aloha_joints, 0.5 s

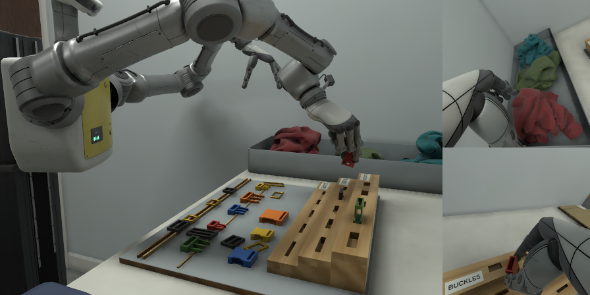R joints 110 37 -108 72 -101 76 -48, 770 -122 140, 32 13 -94, 39 -92 1, 12, tips 15 29 134, 17 66 135, 7 49 68, -11 47 60. L joints 61 73 -22 124 75 -100 56, 591 325 294, 0 0 -100, -100 0 0, 104, tips 9 10 133, 25 -112 135, 6 -113 135, -11 -113 131. Torso joints 592. Base. Camera 490 -987 329, -3 98 -19, 100 3 0
[1.060, 1.274, -0.390, 2.160, 1.310, -1.751, 0.975, 1.00, 0.009, 0.010, 0.133, 0.025, -0.112, 0.135, 0.006, -0.113, 0.135, -0.011, -0.113, 0.131, 1.915, 0.646, -1.880, 1.248, -1.757, 1.331, -0.845, 0.12, 0.015, 0.029, 0.134, 0.017, 0.066, 0.135, 0.007, 0.049, 0.068, -0.011, 0.047, 0.060, 0.592, 0.000, 0.000, 0.000]

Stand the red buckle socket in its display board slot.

[1.061, 1.274, -0.391, 2.161, 1.310, -1.752, 0.977, 1.00, 0.009, 0.010, 0.133, 0.025, -0.112, 0.135, 0.006, -0.113, 0.135, -0.011, -0.113, 0.131, 1.822, 0.301, -1.948, 0.792, -1.778, 1.645, -0.170, 0.00, 0.016, 0.050, 0.128, 0.020, 0.048, 0.129, 0.007, 0.048, 0.068, -0.012, 0.046, 0.061, 0.592, 0.000, 0.000, 0.000]
